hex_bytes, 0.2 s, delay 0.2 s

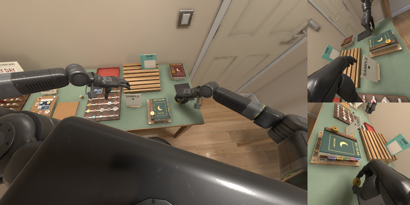R 176 614 335, 0 100 0, -88 -1 48, 10, tips 15 29 124, 16 63 125, 7 45 63, -10 43 56, -22 42 51. L -208 506 330, 0 100 0, -87 0 -50, 96, tips 15 23 117, 21 -117 118, 4 -118 119, -13 -118 115, -28 -115 94. Base. Head 17 62. Camera 669, 0 88 47, 100 0 0

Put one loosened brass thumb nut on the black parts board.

7EF7E588D80080381BFFF8008008008008008008008008008008008008008008007FB7FF802800800800000800800800800800800800800800800800800800800800800800800800800
